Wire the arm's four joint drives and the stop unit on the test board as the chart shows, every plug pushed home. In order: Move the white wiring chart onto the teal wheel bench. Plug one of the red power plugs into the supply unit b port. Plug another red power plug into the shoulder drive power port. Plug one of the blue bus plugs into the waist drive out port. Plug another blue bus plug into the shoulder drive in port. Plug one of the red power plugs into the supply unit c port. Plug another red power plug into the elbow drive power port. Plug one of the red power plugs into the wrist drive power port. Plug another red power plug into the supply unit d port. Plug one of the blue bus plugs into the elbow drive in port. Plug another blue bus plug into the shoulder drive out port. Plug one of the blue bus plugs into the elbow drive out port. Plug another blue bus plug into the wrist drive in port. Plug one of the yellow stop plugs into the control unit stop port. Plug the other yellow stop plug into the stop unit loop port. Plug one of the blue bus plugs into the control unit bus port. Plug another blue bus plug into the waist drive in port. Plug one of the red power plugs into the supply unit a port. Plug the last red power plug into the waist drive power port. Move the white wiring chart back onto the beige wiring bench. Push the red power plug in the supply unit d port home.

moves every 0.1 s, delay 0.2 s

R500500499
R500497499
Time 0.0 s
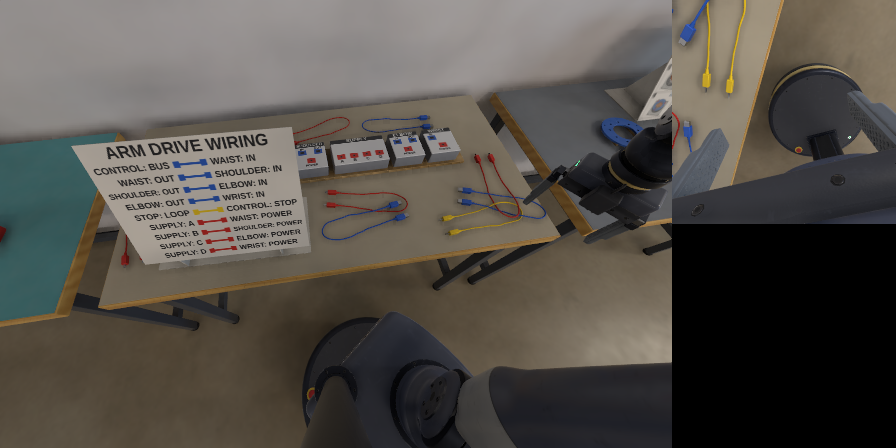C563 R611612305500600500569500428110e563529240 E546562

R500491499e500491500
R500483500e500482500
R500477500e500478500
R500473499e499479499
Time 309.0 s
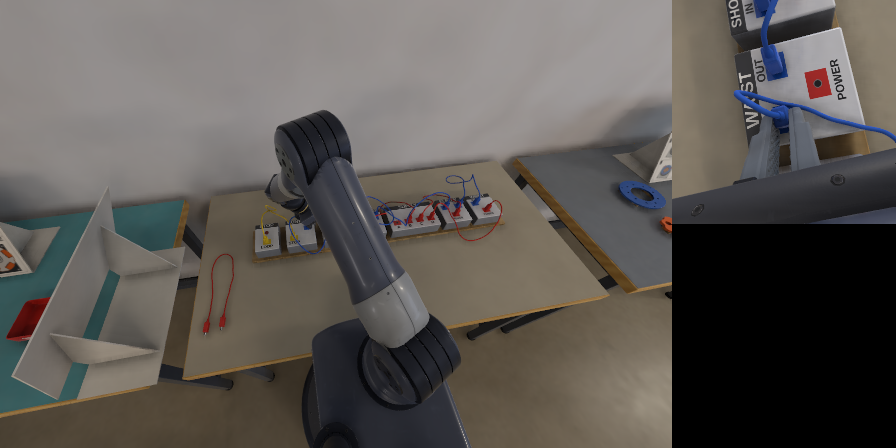C554 R495680376553584513523500403012e493565324 E490554

R500505499
R500501499
R500499499
R500497499
hold
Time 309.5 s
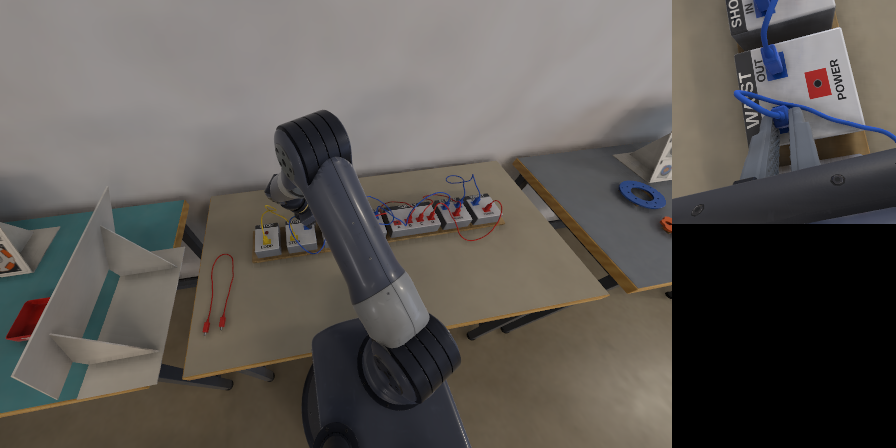C555 R495680376552584513523500403012e493565324 E490554

hold
R500497499500500500515
R500497499500500500511
R500497499
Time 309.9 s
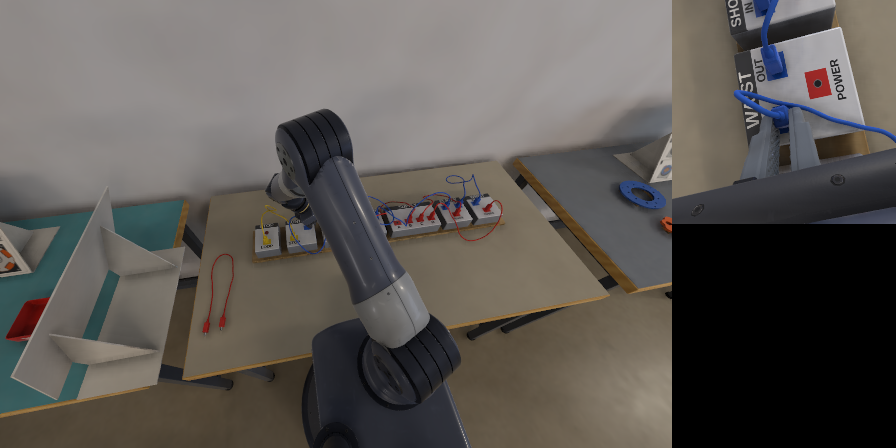C555 R495680375552585512523500403012e494565324 E490554

hold
R499494499
R496483498
R491470496
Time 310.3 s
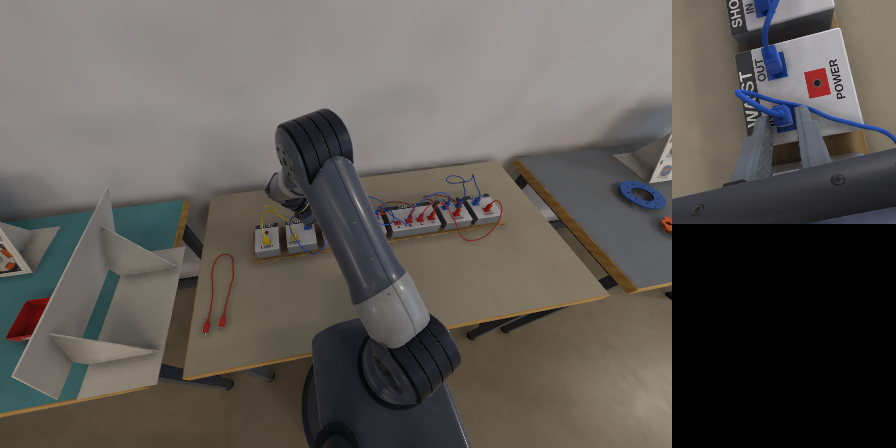C555 R495679375552585512523500403023e494564324 E490554

R486458494
R482453492499499501500
R481456490499497503500
R479463488498494507500
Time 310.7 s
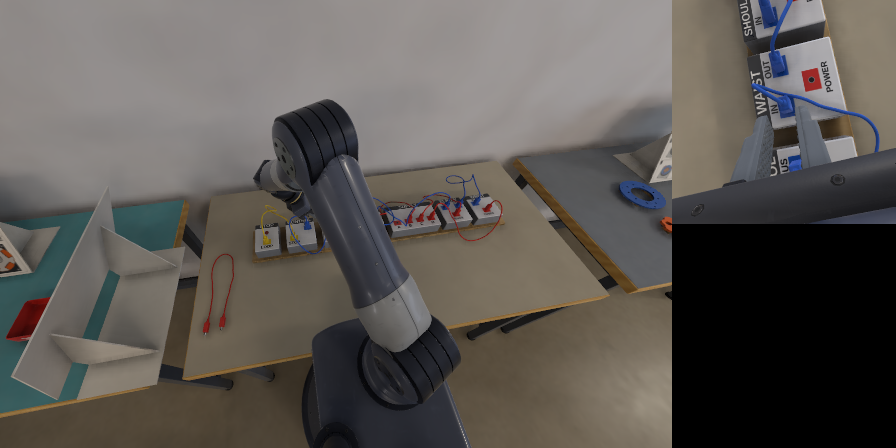C555 R489665374551585513524500403023e495558318 E490554

R477472485496490510500
R476482482495488512500
R474488480495488513500
R473493479494488513500
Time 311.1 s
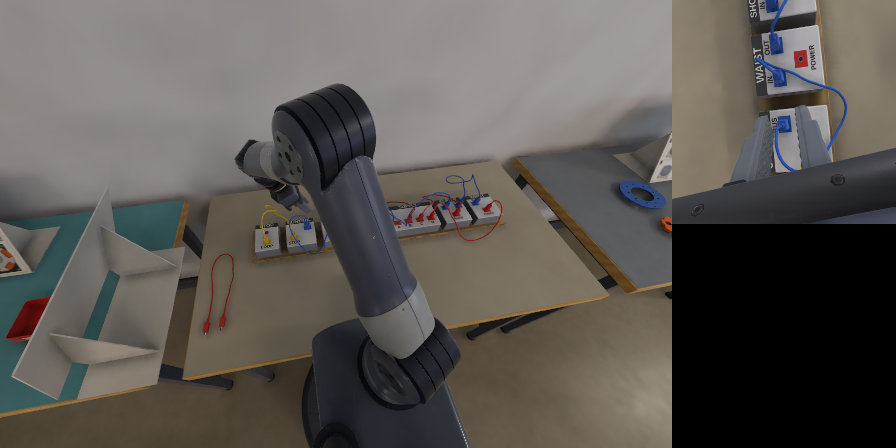C555 R479651368540591514535499406023e499549308 E490554

R472496478493488513500
R472498477493488512500
R472499477492488512500
R472500477491488512500
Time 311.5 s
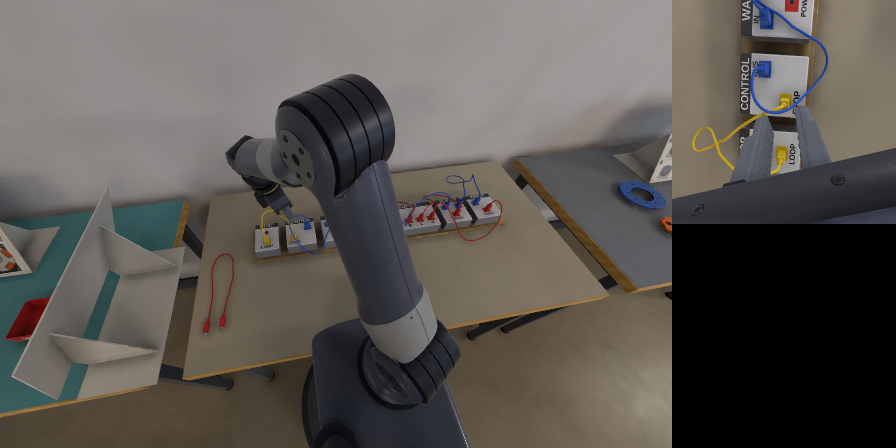C555 R467648359519597511552500414023e502543301 E490554

R473500477491488511500
R472500476491487511500
R472501477490487511500
R472502477489488510500
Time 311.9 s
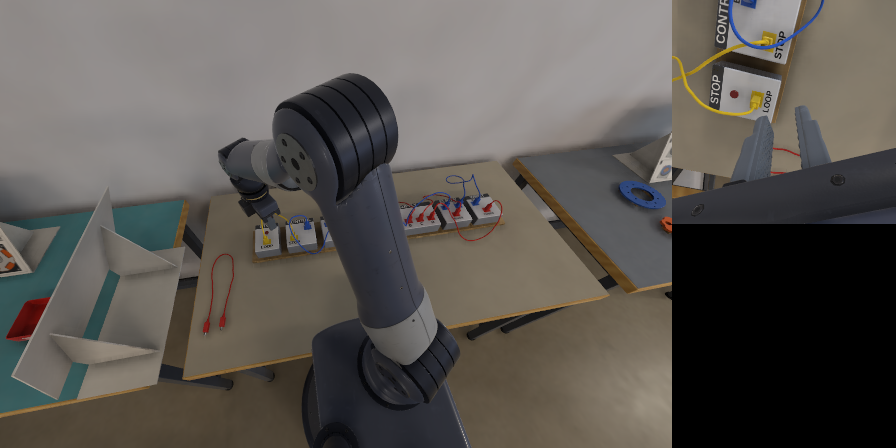C555 R454648349502600501567499426023e502542298 E490554

R473503477489488509500
R473505477489488509500
R473506477488488509500
R473507477488487508500
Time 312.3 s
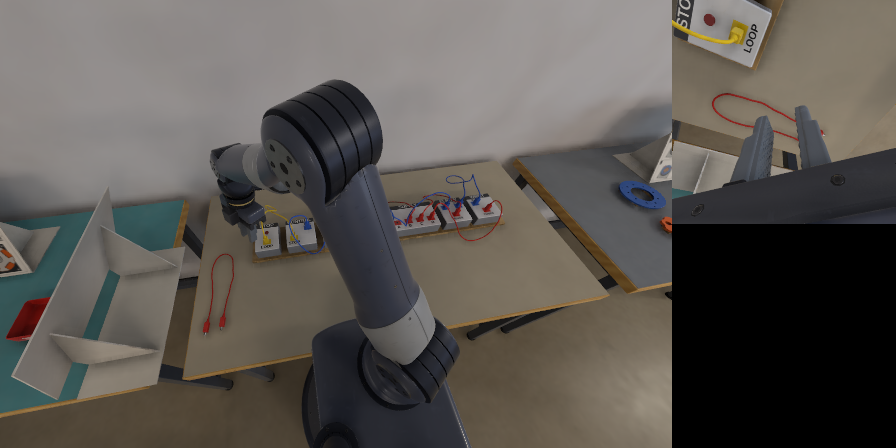C555 R441649339489598484580499440023e499544299 E490554

R474509478488488507500
R474511478487488507500
R475513479487488506500
R477516479487488505500
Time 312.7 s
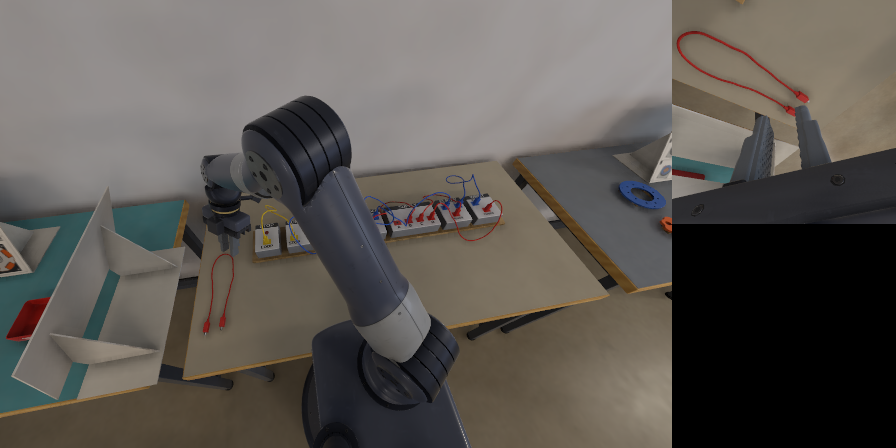C554 R429653329483592464590500456023e492550303 E490554

R478519480486487505500
R480522482486488504500
R482525483486488504500
R484526483486488503500
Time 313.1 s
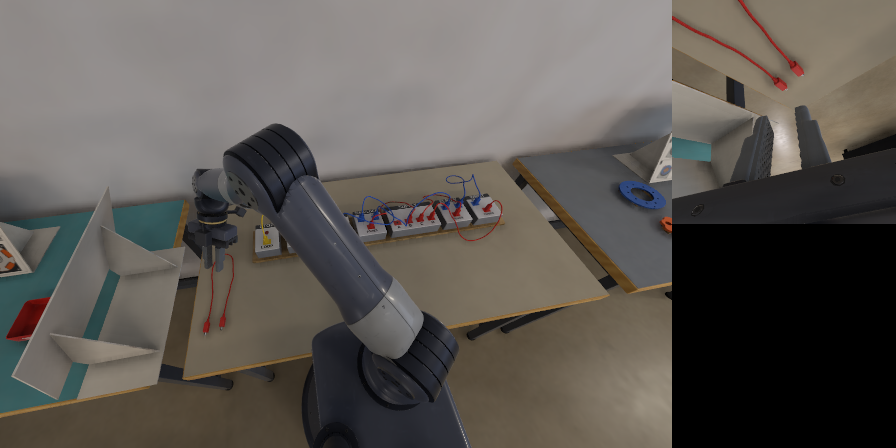C555 R418661321485581444597500474023e481562309 E490554

R485528483486488502500
R487528484486488502500
R489529484486488501500
R492527484488489500500
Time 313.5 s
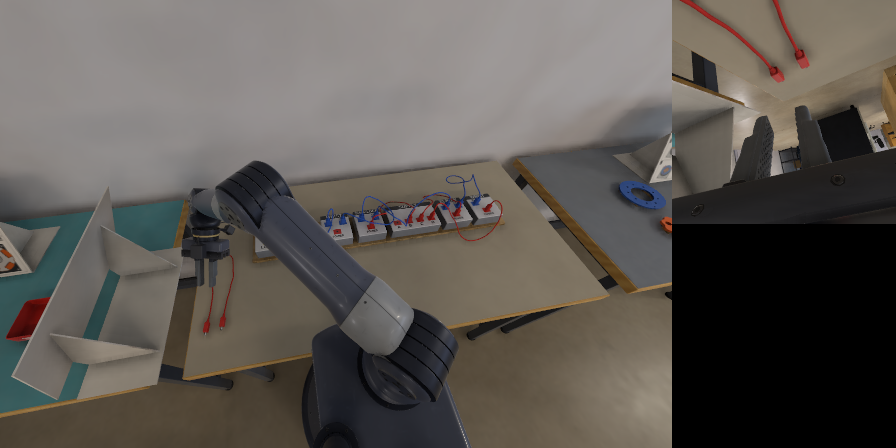C555 R411673314495567426600499493023e469581314 E490554

R495523485491492500500
R499517487494495500500
R500512488
R500507491
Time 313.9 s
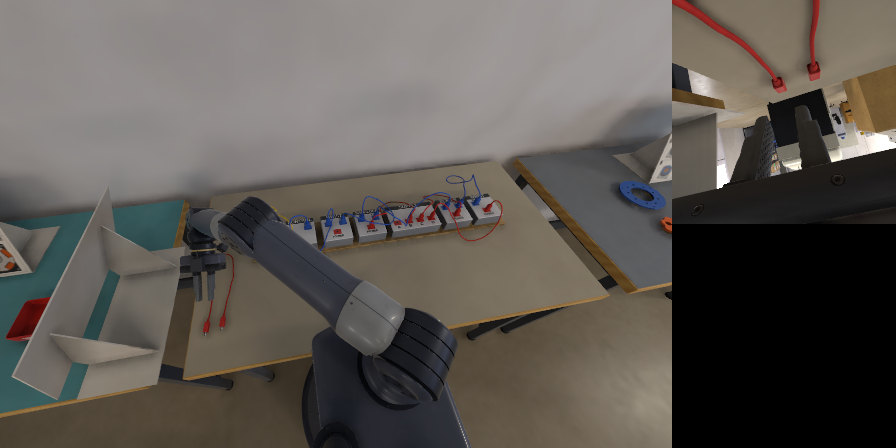C555 R408684307507554416600499508023e461604316 E490554

R501502496
hold
hold
R501503487500500501505
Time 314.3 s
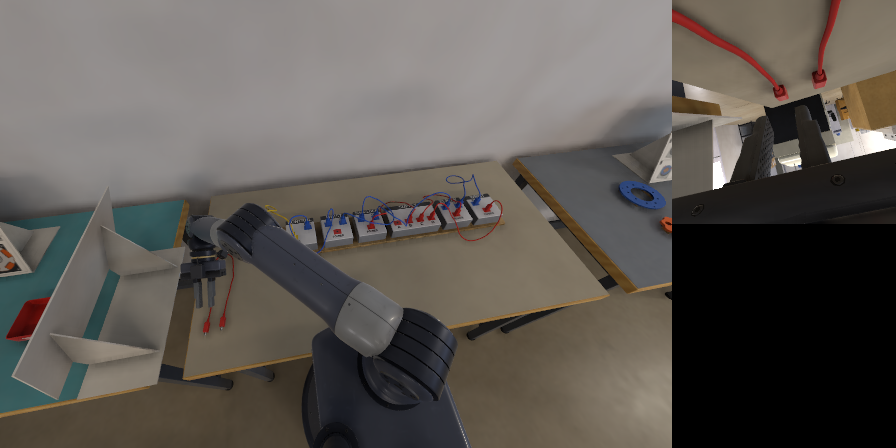C555 R407687305508553415600500509023e460607315 E490554

R502507475500501501500
R502510473
R502512478
R502511486
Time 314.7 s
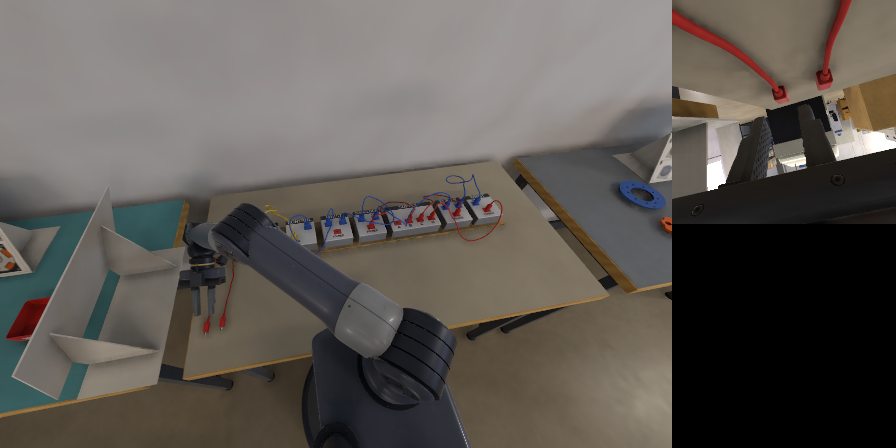C555 R408689298506553415600500508028e459605313 E490554

R502510491
R501507495
R501504498
R501501499
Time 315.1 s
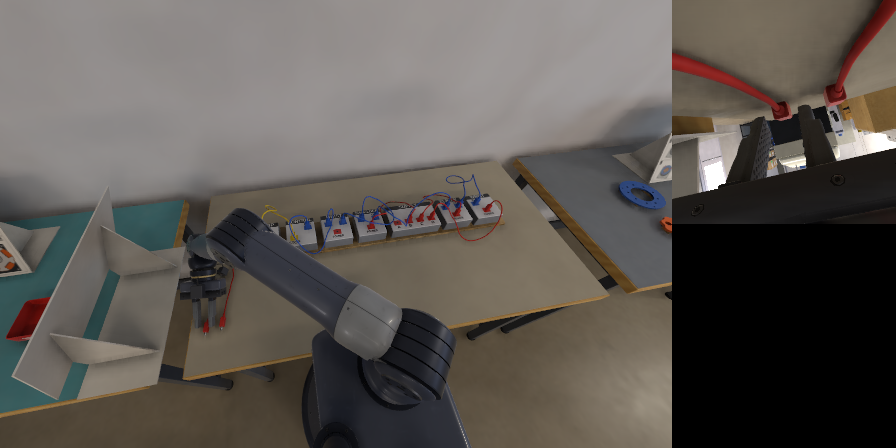C555 R408694292506553415600500508028e457605310 E490554

hold
hold
R501499500500500500472
hold
hold
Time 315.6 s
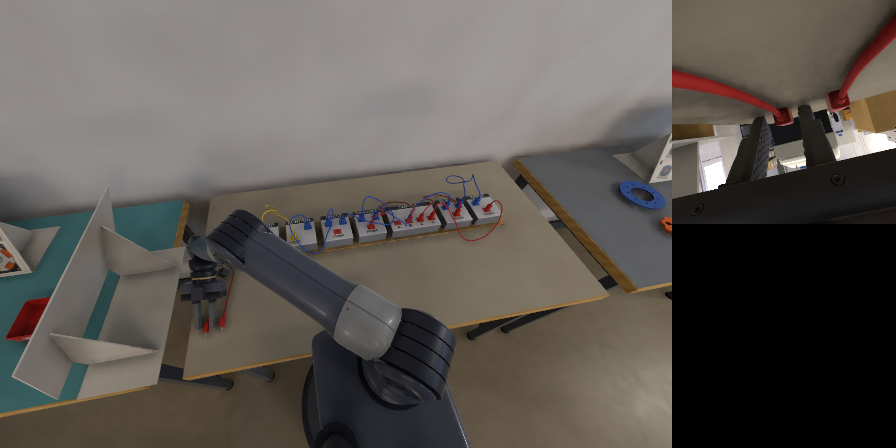C555 R408695292506553415600500508028e457606310 E490554

hold
hold
hold
R502493500
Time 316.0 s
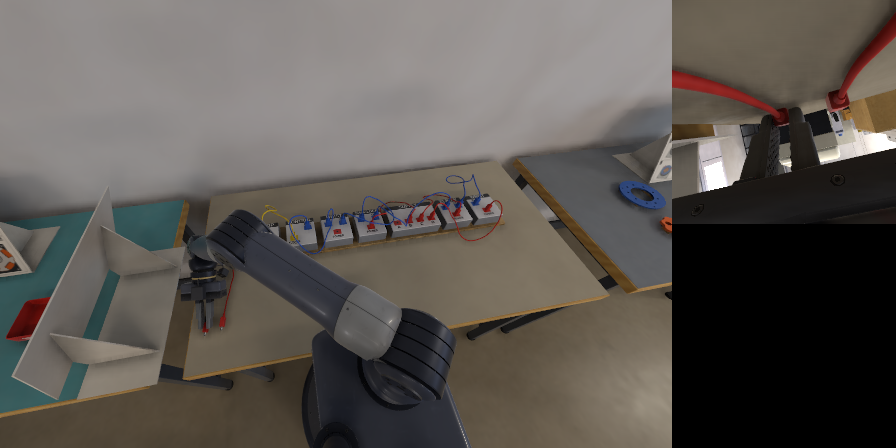C555 R408695292506553415600500508012e457606310 E490554

R505482501501500500500
R510470505504503500500
R517460510508508500500
R525457514512511500500
R531458517513512500500
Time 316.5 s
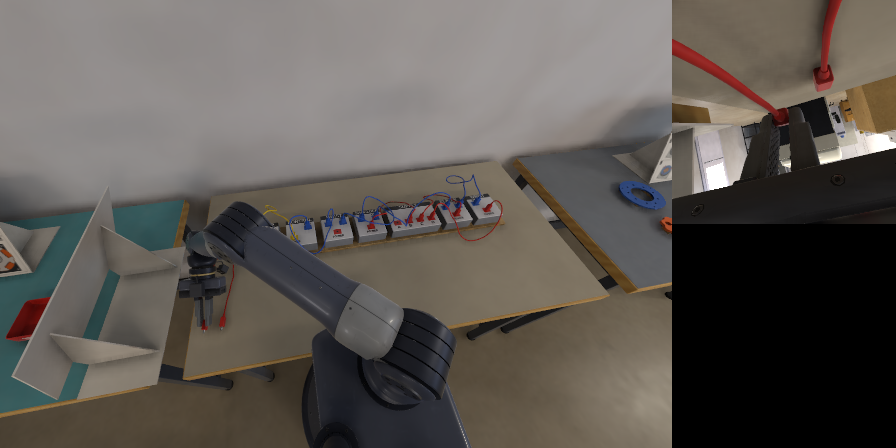C555 R410688293505555417600500506012e459597310 E490554

R535463519513512499500
R537467521513512498500
R540470523514512497500
R542475524513512496500
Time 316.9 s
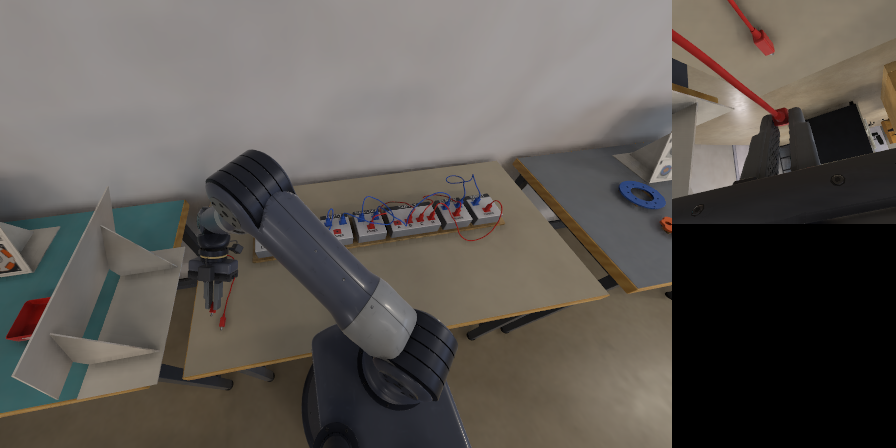C555 R422671300490569428599501487012e474568308 E490554

R545477525513512496500
R546481526513512495500
R548485528514513494500
R549488528513513494500
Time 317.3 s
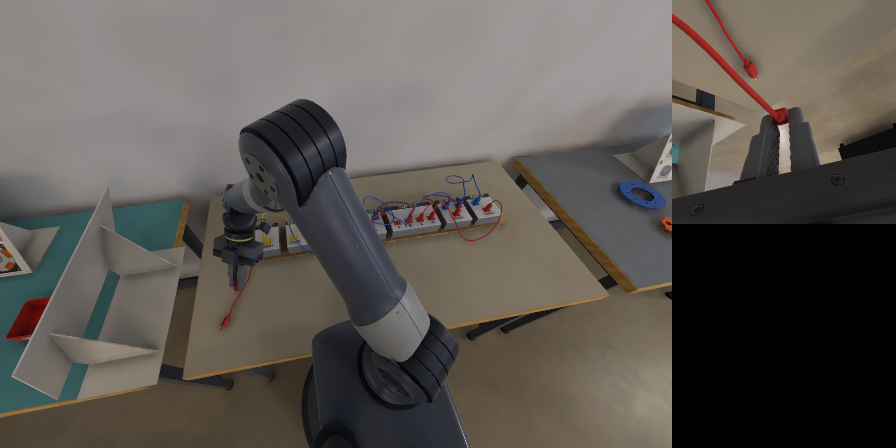C555 R440659311482582446595500469012e493549303 E490554

R550489529513513493500
R550491529513513492500
R551493530513513492500
R551495530512513491500
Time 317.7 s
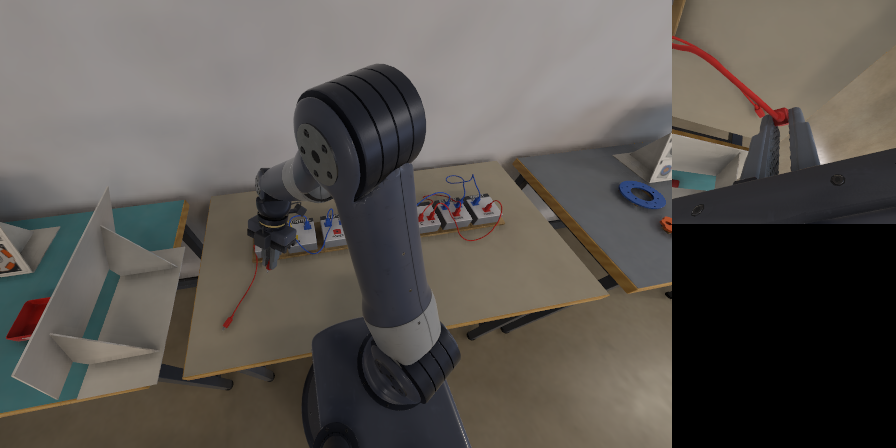C554 R461654323481592467587500451012e509539296 E490554

R550496530511513490500
R551496530511513490500
R551497530510513489500
R552498530510513488500
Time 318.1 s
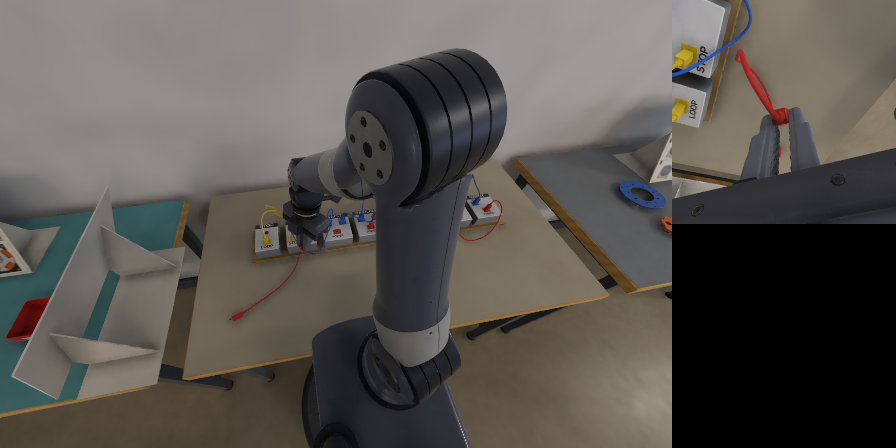C554 R483651336488599487575500434012e519534291 E490554

R551500530510513488500
R551500531509514488500
R551500531508514488500
R552500531508513487500
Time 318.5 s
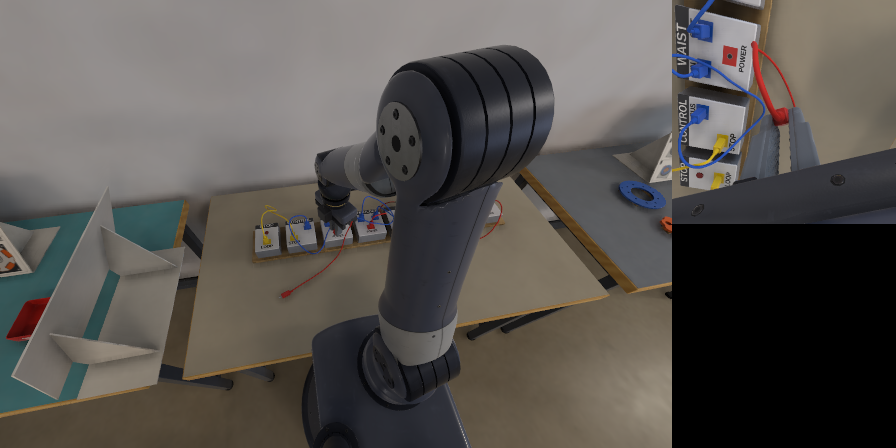C554 R505651348503600503561500421012e525533290 E490554

R551501530508513486500
R551502531507514486500
R551505530506514486500
R550509529505513485500
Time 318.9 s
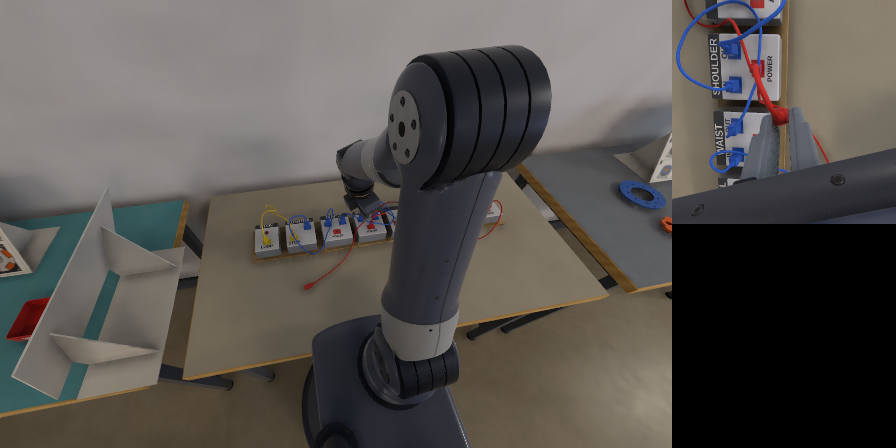C554 R527651361522597511544500410012e527535295 E490554

R546519527504512486500
R538531523504512487500
R528538517503509490500
R514537509
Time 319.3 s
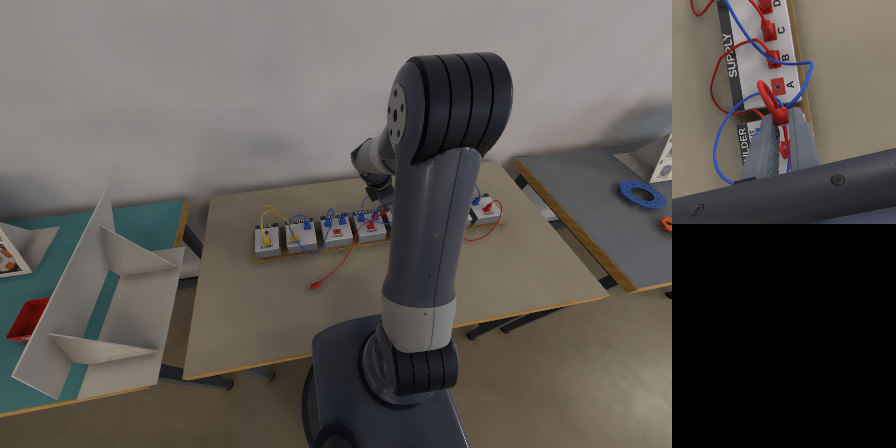C555 R548655373543589511526500403012e529541309 E490554

R506530504
R502520501
R501512500
R500505499
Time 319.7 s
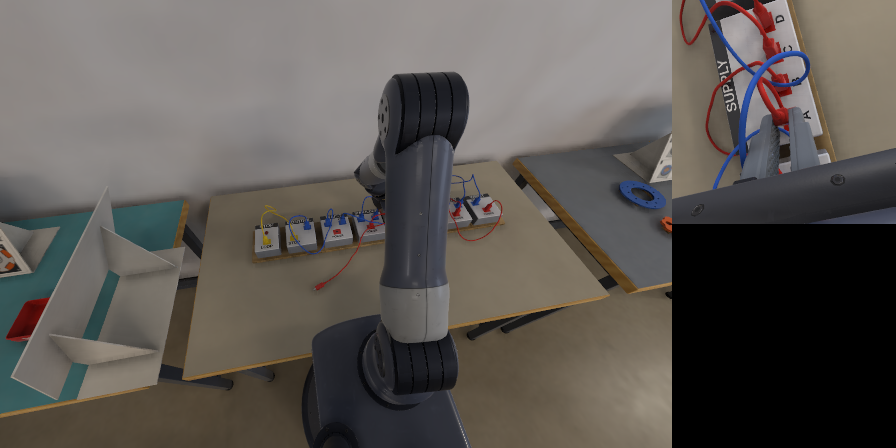C555 R556670377552585509518500402012e529551323 E490554

hold
hold
hold
hold
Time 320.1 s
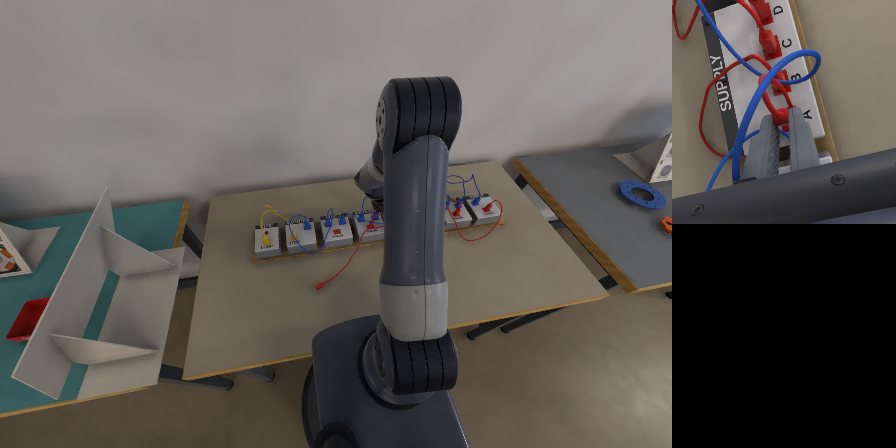C555 R556674377552585510518500402012e529553325 E490554

R501505500
R501511499500500499500
R501510499
R501505499
R501503500
R501504499
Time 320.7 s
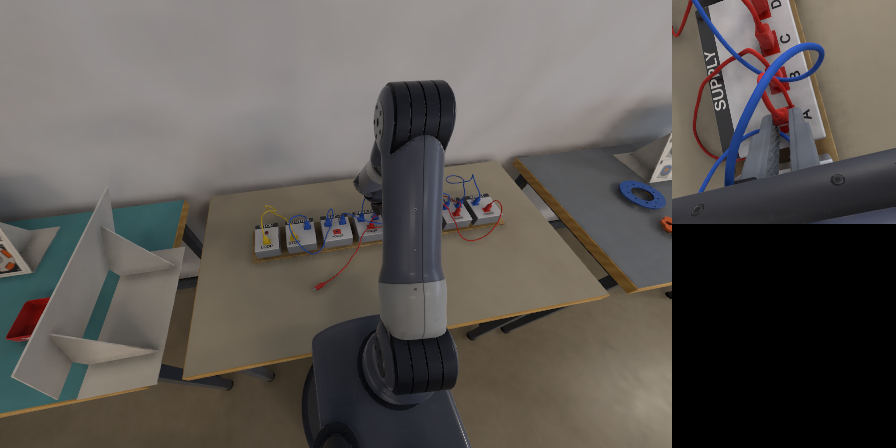C555 R556677377552585509518500402012e529555328 E490554

R500505499
R501505500
R501505500
R501503500
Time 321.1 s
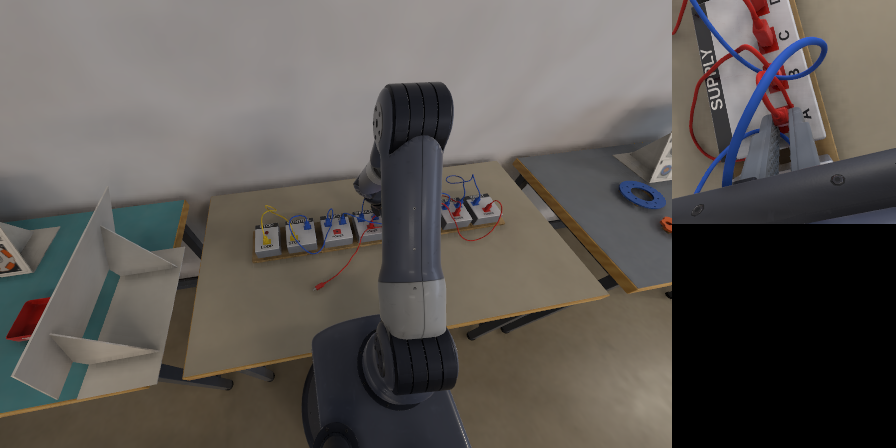C555 R556679377552585510518500402012e528556329 E490554

hold
hold
R501505500
R501508500
R501510500
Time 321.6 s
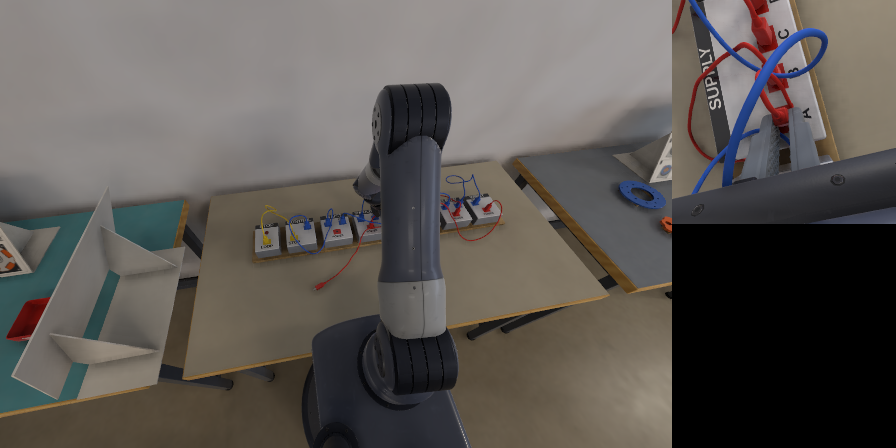C554 R556679377553584509518500402012e528557330 E490554

R501510500
R501509500
hold
R501506500
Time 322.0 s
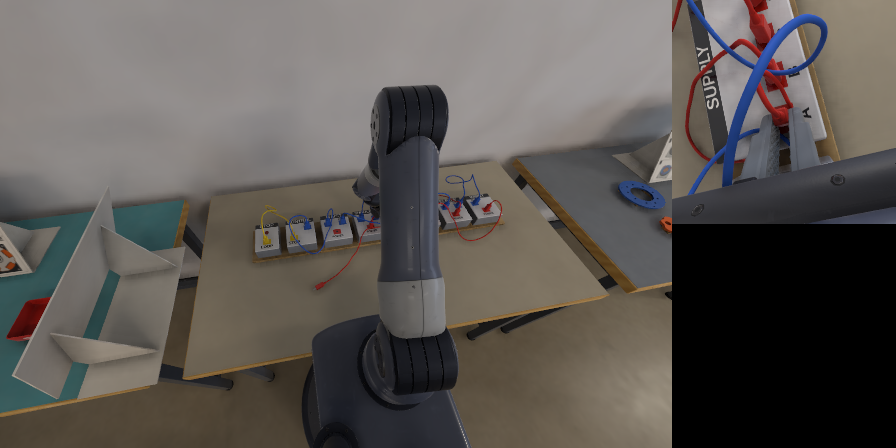C554 R556681378554584510518500402012e528558331 E490554

R501503500
R501500500
R501498500
hold
hold
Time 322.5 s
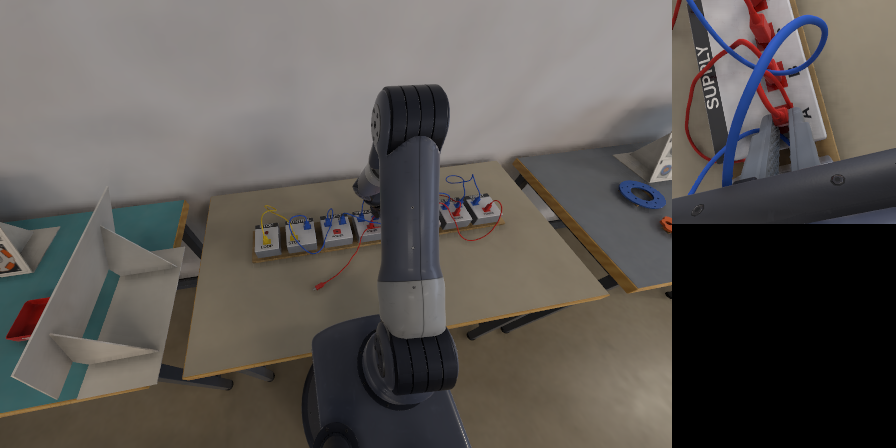C555 R556680377553584509518500402012e528557330 E490554

R501498500500500500515
R501498500500500500511
hold
hold
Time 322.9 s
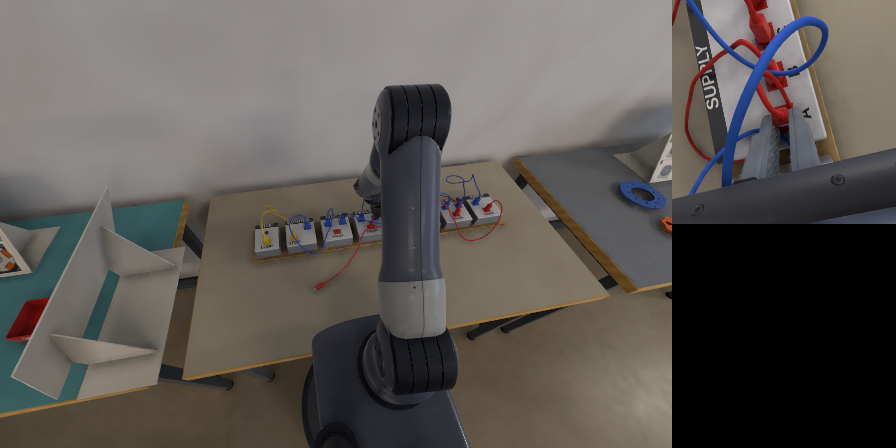C555 R556680377552585509518500402015e529557330 E490554

R498494499
R495483498
R490469497
R486457495
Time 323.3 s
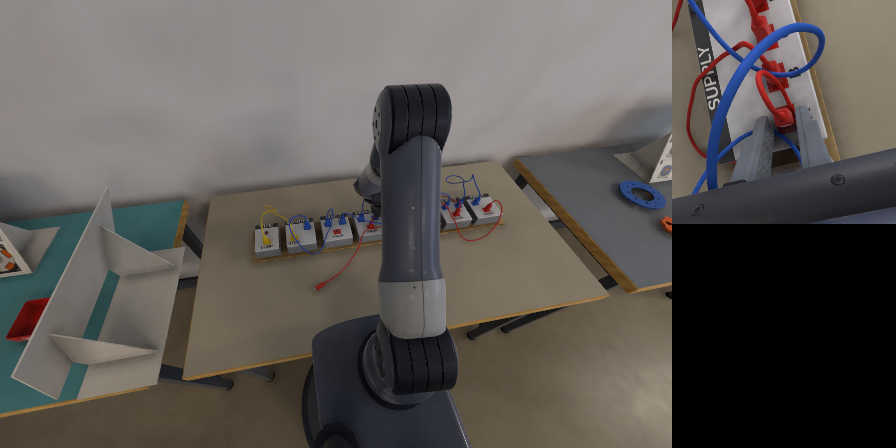C555 R556679377552585509518500402023e528557329 E490554

R484454494500500503500
R484457492499498508500
R483464490497497512500
R482472487496496515500
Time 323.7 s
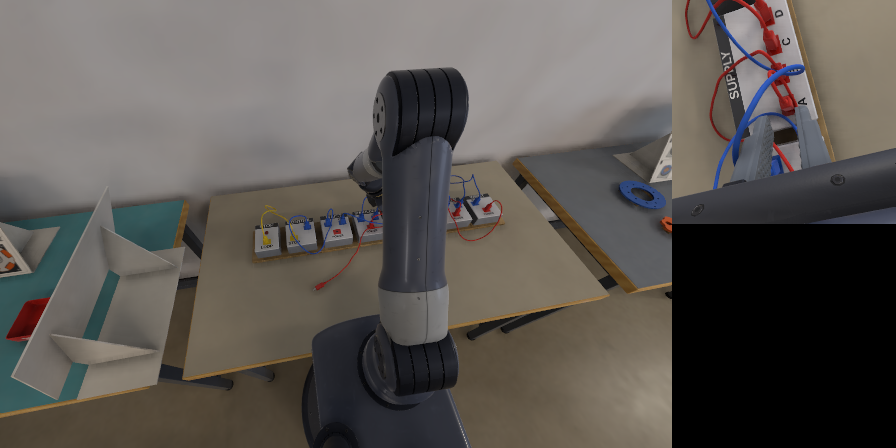C555 R550663376551586510518500402023e527547317 E490554

R479481483496496518500
R477489478495496518500
R476495476495495518500
R476498475494495519500
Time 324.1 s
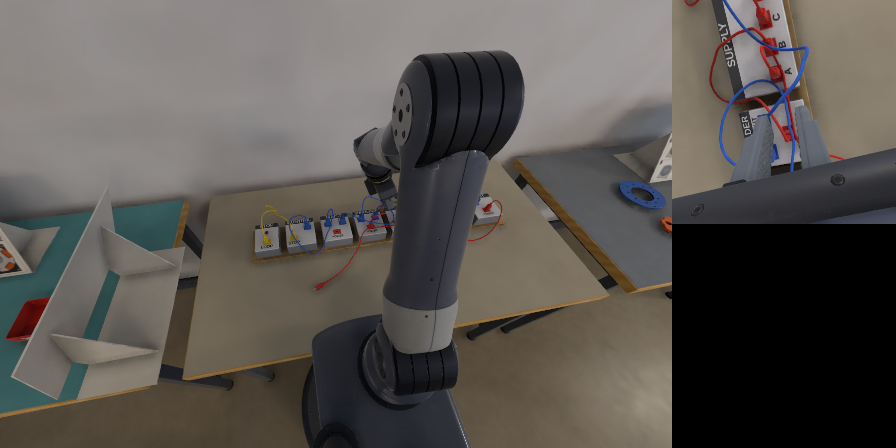C555 R542650370531595508524500403023e530538303 E490554

R476500475494496518500
R475503474494496518500
R475506474493496518500
R476508475493495518500
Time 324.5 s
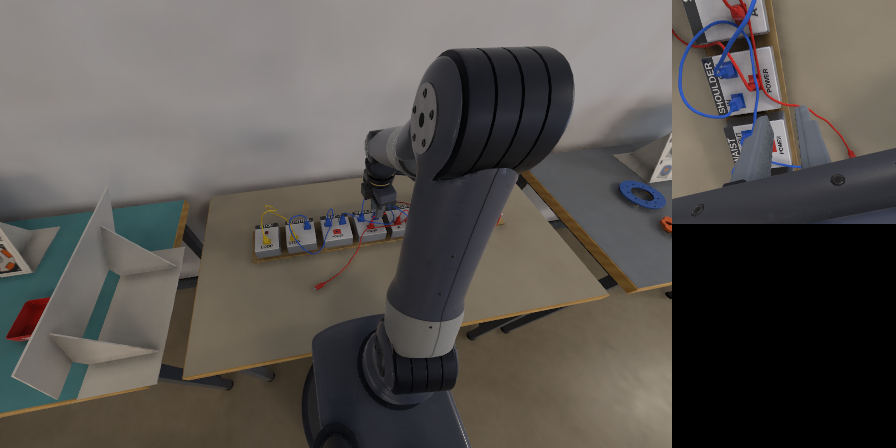C555 R531648360504600502531500405023e532535295 E490554

R477512476493495518500
R479515477493496518500
R480519479492496517500
R482522481492496517500
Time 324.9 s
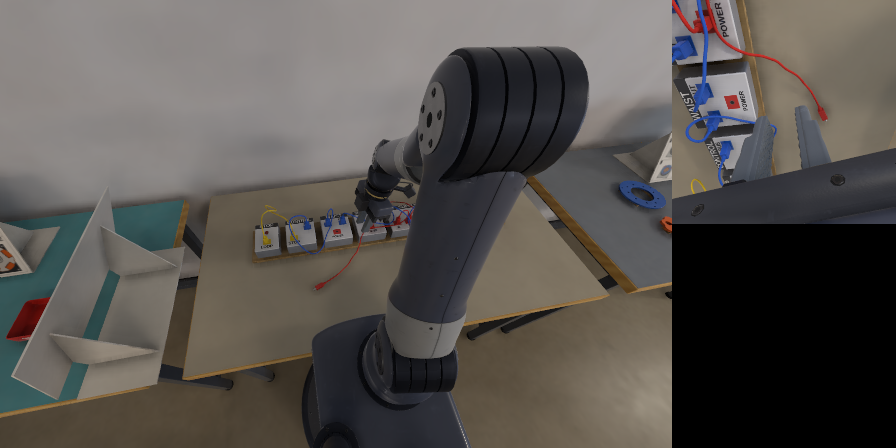C554 R520652349478597491537500407023e534535295 E490554

R484525483492495517500
R486527485492495517500
R488529487492496517500
R489531488491496517500
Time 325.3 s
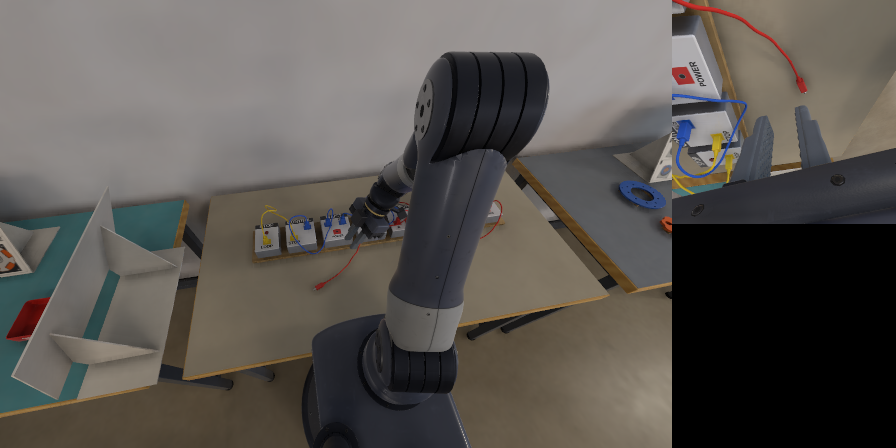C554 R512661341455587478544500410023e536540308 E490554

R489531489491496516500
R489530490491495516500
R489528490492496514500
R490523491494497510500
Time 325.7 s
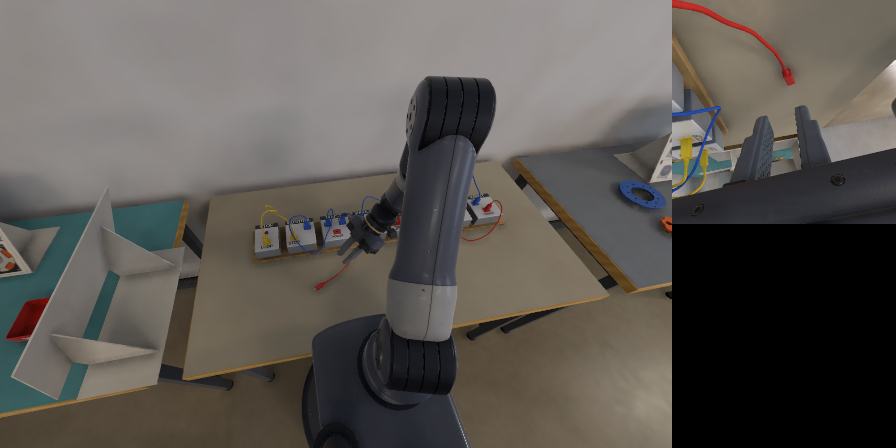C555 R506675336437569464549500413023e540555328 E490554

R490517491496498506500
R491512492498499503500
R494507495
hold
